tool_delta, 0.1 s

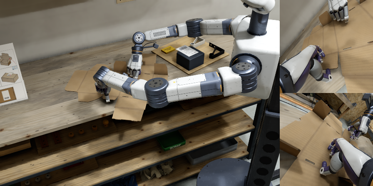R -47 1122 1605, -1 100 0, -20 0 -98, 30, tips 16 16 107, 16 78 107, 6 43 74, -10 40 66, -22 39 59. L -201 1097 1402, 0 100 -5, 18 -5 -98, 30, tips 15 -15 107, 16 -78 108, 6 -44 75, -9 -40 66, -21 -39 60. Base. Camera 1121, -2 61 79, 100 3 0

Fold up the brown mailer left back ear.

R500499519500502500506t499497501i498507503m500500500r500500500l500500500 L503484490488501500496t502497498i500500500m500500500r500500500l500500499 B500500500
